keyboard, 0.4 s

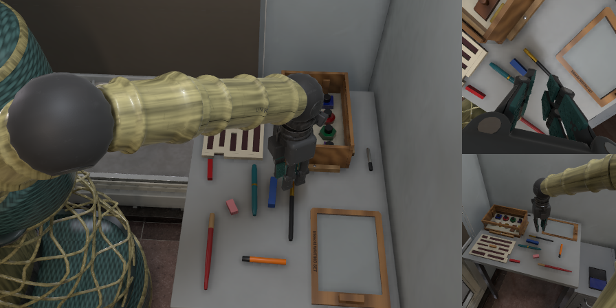R 111 953 697, 0 100 0, 40 0 -92, 22. Camera 1074, -1 78 62, 100 1 0

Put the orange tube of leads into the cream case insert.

> a29 f1 s73 e15
